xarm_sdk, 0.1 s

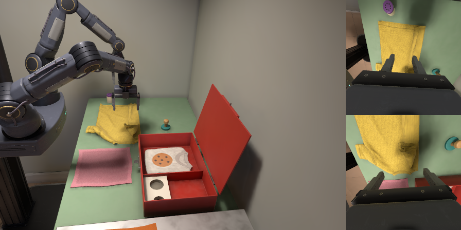R 484 48 171, 0 0 -100, 100 -1 0, 110. L 445 296 211, 0 0 -100, 100 0 0, 49. Base. Camera 493 -1103 815, 18 84 -51, 98 -16 7
right.set_servo_cartesian([484.2, 47.7, 171.2, -179.9, 0.0, 89.7])
right.set_gripper_position(850)
left.set_servo_cartesian([445.2, 296.2, 211.3, 179.8, -0.1, 90.1])
left.set_gripper_position(375)
base.move(0.0, 0.0, 0.0)

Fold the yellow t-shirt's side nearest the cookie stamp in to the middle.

right.set_servo_cartesian([501.4, 61.2, 137.0, -179.9, 0.0, 89.7])
right.set_gripper_position(572)
left.set_servo_cartesian([445.8, 296.6, 210.9, 179.8, -0.1, 90.1])
